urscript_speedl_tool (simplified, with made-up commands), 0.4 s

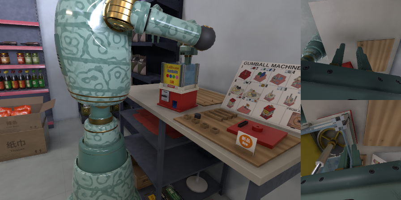R 214 108 999, 0 100 -1, 73 1 68, 7. L 37 -44 1394, 0 100 0, 98 0 18, 30. Base. Camera 1143, 1 29 96, 100 -3 0

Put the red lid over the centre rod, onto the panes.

right: speedl(in_tool([-0.001, -0.001, -0.006, 0.00, 0.00, 0.00]), a=5)
right: rq_move(218)
left: speedl(in_tool([0.000, 0.000, 0.000, 0.00, 0.00, 0.00]), a=5)
left: rq_move(186)
set_base([0.000, 0.000, 0.000])
